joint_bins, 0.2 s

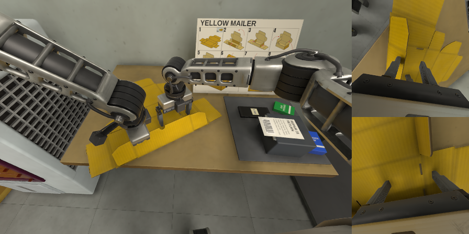R joints 79 17 -96 79 -99 78 -140, 479 -43 15, 1 0 -100, 40 -92 0, 109. L joints 114 16 -130 121 -104 62 39, 384 90 69, 32 13 -94, 86 37 34, 50. Torso joints 461. Base. Head -6 50. Camera 113 -9 450, 64 -7 -76, -11 -99 0

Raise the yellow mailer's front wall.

128 128 128 127 128 128 128 255 111 133 129 116 121 128 117 117 128 128 128 128 128 128
